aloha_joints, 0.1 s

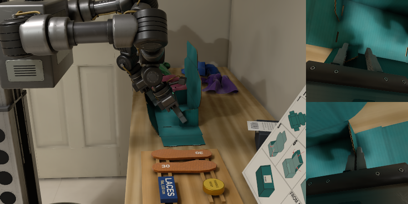R joints 95 7 -119 104 -65 -35 6, 571 -78 34, 56 0 -83, 0 -100 0, 2. L joints 103 -2 -126 124 -71 -33 37, 473 91 49, 51 3 -86, 4 -100 -1, 44. Torso joints 692. Base. Camera 423 -1281 538, 3 94 -34, 100 -3 -1
[1.802, -0.028, -2.206, 2.164, -1.232, -0.584, 0.654, 0.40, 1.656, 0.121, -2.072, 1.810, -1.136, -0.615, 0.110, 0.02, 0.692, 0.000, 0.000, 0.000]

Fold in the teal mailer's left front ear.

[1.800, 0.002, -2.200, 2.154, -1.213, -0.571, 0.609, 0.40, 1.641, 0.119, -2.077, 1.788, -1.120, -0.606, 0.084, 0.00, 0.691, 0.000, 0.000, 0.000]
